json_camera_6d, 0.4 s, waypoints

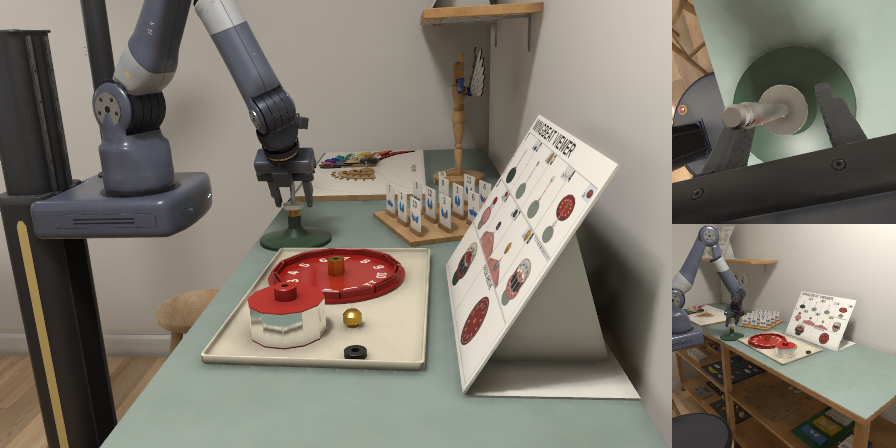R -86 -49 1300, 13 69 71, 99 0 -17, 54. Base. Camera 398, -5 -96 -28
{"arm": {"position": [-0.086, -0.049, 1.300], "rotation": [0.117, -0.725, 0.679, 0.985, -0.002, -0.172], "gripper": 0.054}, "base": [0.000, 0.000, 0.000]}

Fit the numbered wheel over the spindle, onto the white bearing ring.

{"arm": {"position": [-0.087, -0.049, 1.301], "rotation": [0.118, -0.725, 0.679, 0.985, -0.001, -0.172], "gripper": 0.054}, "base": [0.000, 0.000, 0.000]}
